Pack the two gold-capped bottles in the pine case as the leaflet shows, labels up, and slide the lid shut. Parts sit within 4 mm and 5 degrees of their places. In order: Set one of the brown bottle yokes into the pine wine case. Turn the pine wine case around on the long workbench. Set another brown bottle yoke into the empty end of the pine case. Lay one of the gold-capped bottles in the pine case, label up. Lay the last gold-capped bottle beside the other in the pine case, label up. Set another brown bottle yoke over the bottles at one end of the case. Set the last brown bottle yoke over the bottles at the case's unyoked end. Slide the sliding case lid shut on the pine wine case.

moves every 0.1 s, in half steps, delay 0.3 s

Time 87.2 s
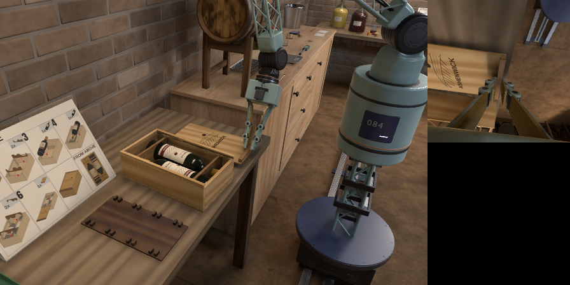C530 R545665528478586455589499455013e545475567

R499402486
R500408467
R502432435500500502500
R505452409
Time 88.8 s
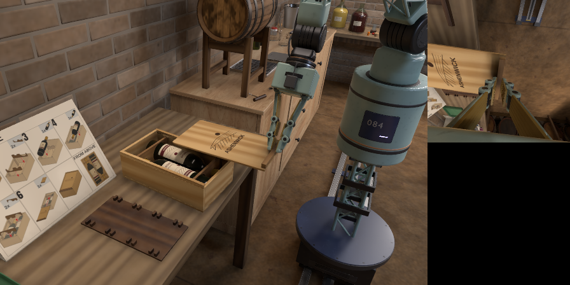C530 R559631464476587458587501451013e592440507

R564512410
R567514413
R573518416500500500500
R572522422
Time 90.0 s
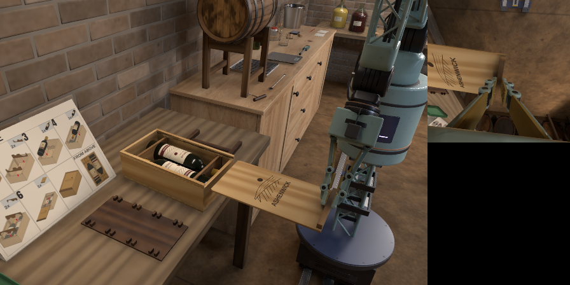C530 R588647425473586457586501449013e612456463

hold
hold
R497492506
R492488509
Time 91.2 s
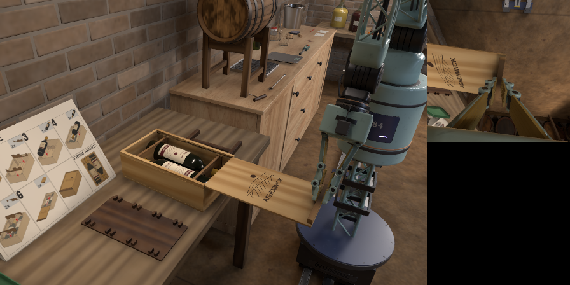C530 R584645428473587458585502448013e609454467

R446508528501500504500
R441508530
R434506536502502502500
R424502545502502502500
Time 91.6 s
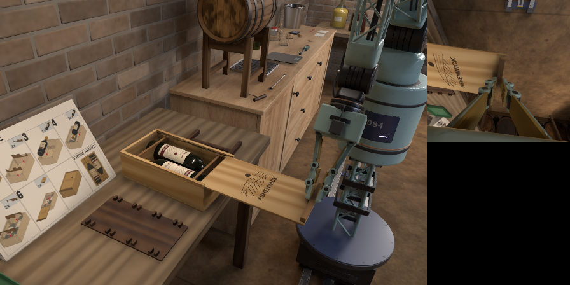C530 R577647432472586458586503448014e603455470

R417498550
R415498551
R415498549
R415498549
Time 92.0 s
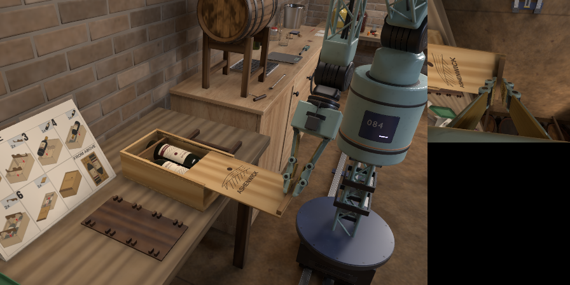C530 R561647441471586459585503448013e591456480

R415500551
R413498549
R415498549
R415498549
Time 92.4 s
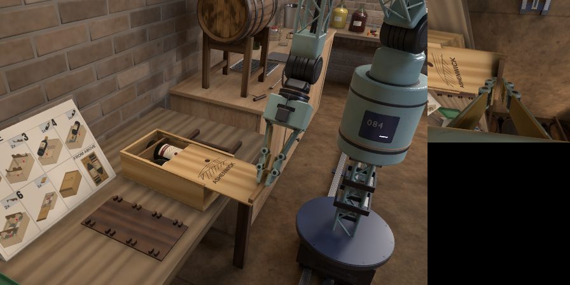C530 R541648453472587458586503448014e579457495

R418498548
R425498543
R443498532
R464498520501502504500
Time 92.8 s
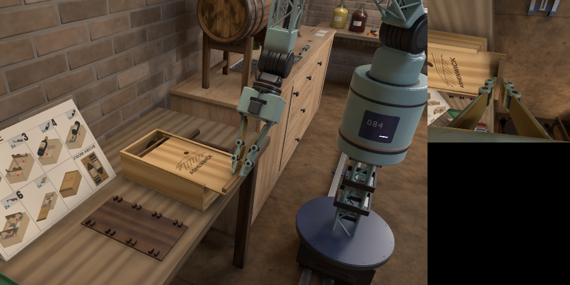C530 R525647462472587459586503448014e570459508

R475498514
R482498509
R489498506
hold
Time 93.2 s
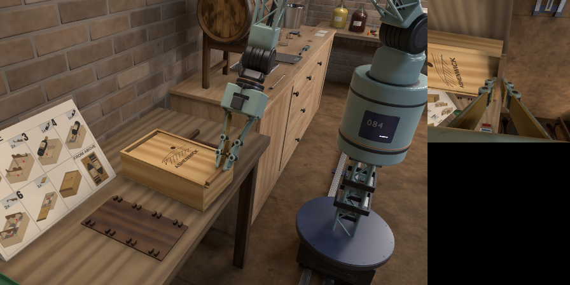C530 R516648468471586459585504448014e567460514

hold
R500500498500500500523
R500500500
hold
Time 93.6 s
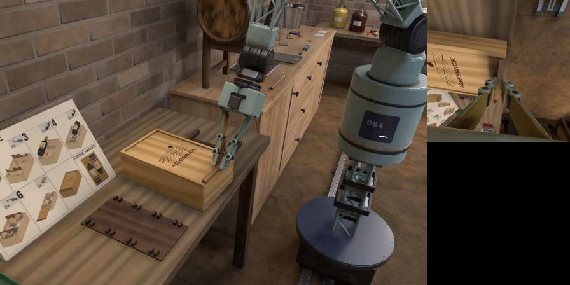C530 R515647469470586459585504447013e566460514

hold
hold
hold
R500496500
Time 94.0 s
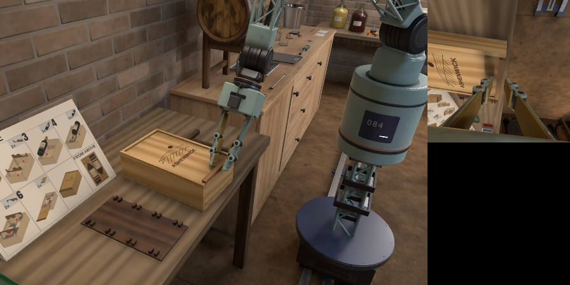C530 R515647469471586459585504448037e566460514

R502478500
R504456503
R509436508
R512428512
R525422519
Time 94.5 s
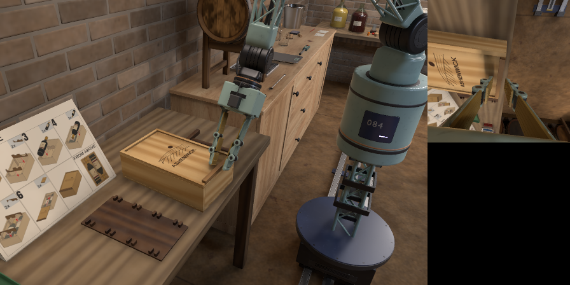C530 R515644469471586459585504448037e569456516

R536420525
R543420531
R543424531
R538436527
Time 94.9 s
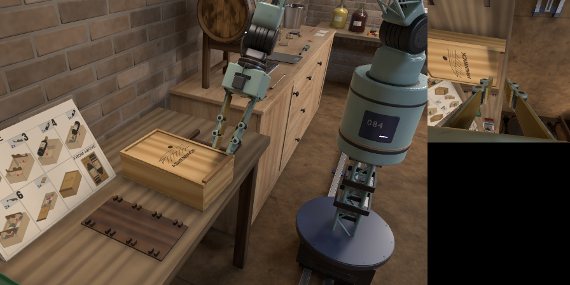C530 R519628472470586459585504447037e582442522

R529454520
R514478511
R506496503
hold
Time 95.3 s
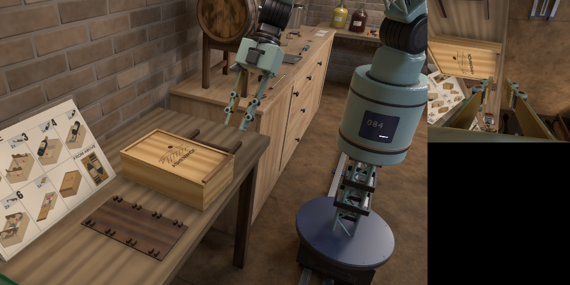C530 R527613478470586459585505447037e595430529

hold
hold
hold
hold
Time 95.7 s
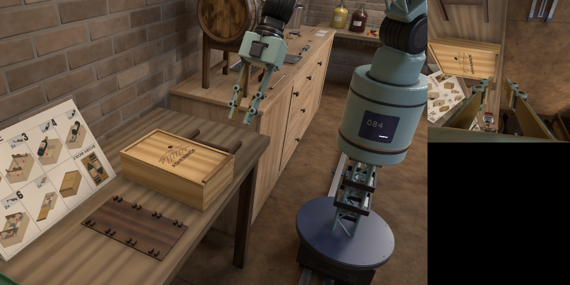C530 R529611479471586459585504448037e596429530

hold
hold
hold
hold
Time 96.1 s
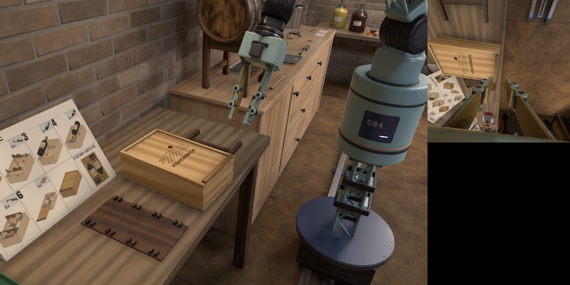C530 R529611479471586459585504448037e596429530

hold
hold
hold
hold
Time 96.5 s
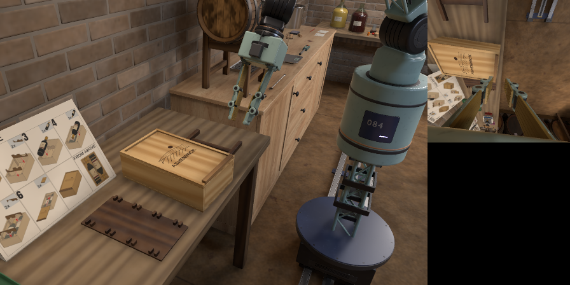C530 R529611479471586459585504448037e596429530

done
